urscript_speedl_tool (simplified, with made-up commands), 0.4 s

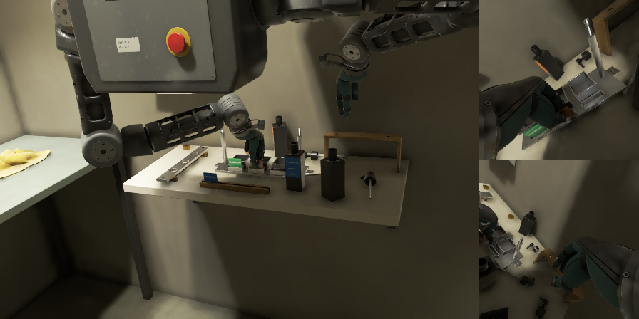R 258 338 1098, 0 100 -1, 7 1 100, 18, tips 15 30 125, 24 63 125, 6 63 125, -10 40 66. L 2 504 1189, -2 100 -1, -39 -2 -92, 0, tips 16 -37 124, 25 -52 125, 7 -52 125, -10 -43 56. Base. Camera 545, -4 38 92, 100 10 0

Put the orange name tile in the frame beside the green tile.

right: speedl(in_tool([0.000, 0.000, 0.000, 0.00, 0.00, 0.00]), a=5)
right: rq_move(206)
right: set_thumb([0.000, 0.000, 0.000])
right: set_index([0.000, 0.000, 0.000])
right: set_middle([0.000, 0.000, 0.000])
right: set_ring([0.000, 0.000, 0.000])
left: speedl(in_tool([0.000, 0.000, 0.000, 0.00, 0.00, 0.00]), a=5)
left: rq_move(207)
left: set_thumb([-0.001, 0.026, -0.001])
left: set_index([0.000, -0.026, 0.000])
left: set_middle([0.000, -0.034, -0.001])
left: set_ring([0.000, 0.003, 0.012])
set_base([0.000, 0.000, 0.000])
